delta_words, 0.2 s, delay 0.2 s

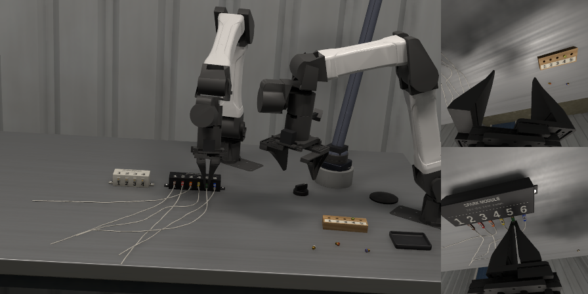R 5 668 1687, 0 97 -26, 100 0 1, 4. L 216 583 1584, -5 100 0, 82 4 -57, 75. Camera 699, 2 32 95, 100 -6 0

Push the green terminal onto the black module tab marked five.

R away 7 cw 1 close 4 L tipaway 0
